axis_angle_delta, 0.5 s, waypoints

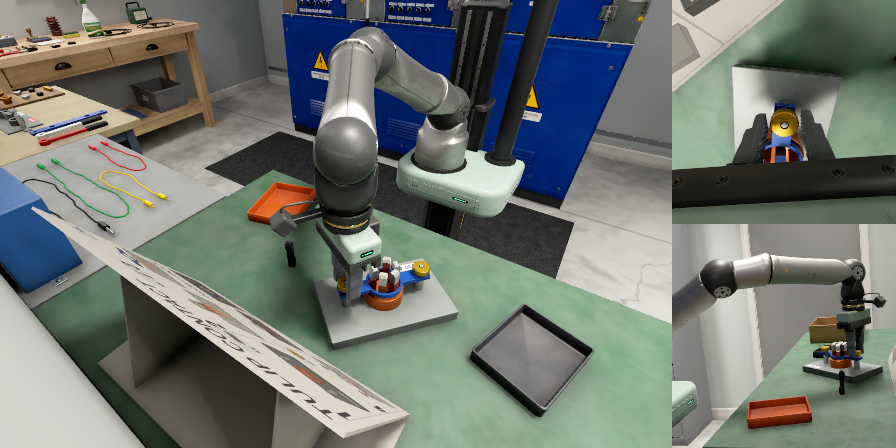R 685 113 76, 0 0 -100, -46 -89 0, 34. Camera 993 332 486, -63 -48 -62, -59 80 -2

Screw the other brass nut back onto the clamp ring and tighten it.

position: 0.0 -0.1 0.0; rotation: 0.00 0.00 1.00 29.8; gripper: 0.3
